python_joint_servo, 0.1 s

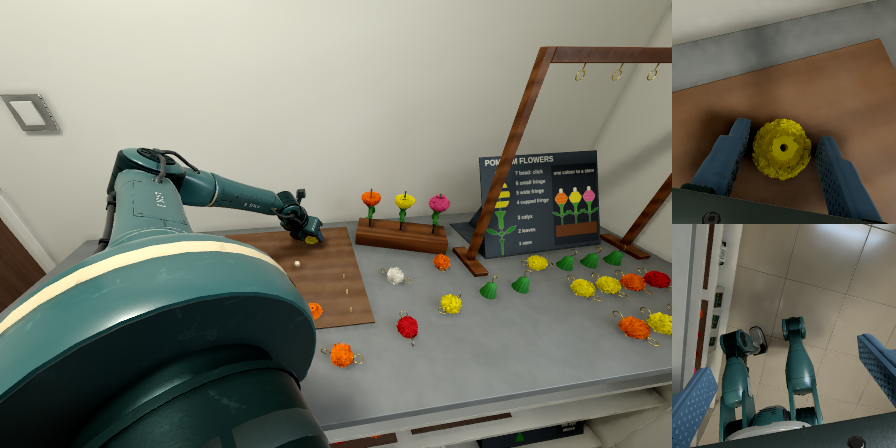R joints 144 35 -112 97 -47 97 -123, 388 -152 374, 0 0 -100, 0 -100 0, 110. L joints 21 96 -53 85 -104 27 39, 407 670 22, 50 29 -82, 53 -85 2, 52. Torso joints 348. Base. Head 55 32. Camera 81 72 498, 49 69 -54, 82 -58 0
right.servo_j([2.505, 0.608, -1.949, 1.699, -0.814, 1.693, -2.152])
right.gripper.move(0.110)
left.servo_j([0.369, 1.679, -0.932, 1.486, -1.821, 0.473, 0.681])
left.gripper.move(0.052)
torso.move(0.348)
base.move(0.000, 0.000, 0.000)
head.move(0.955, 0.565)

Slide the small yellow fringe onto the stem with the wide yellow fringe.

right.servo_j([2.505, 0.607, -1.949, 1.698, -0.814, 1.693, -2.152])
left.servo_j([0.368, 1.679, -0.932, 1.486, -1.824, 0.473, 0.683])
left.gripper.move(0.049)
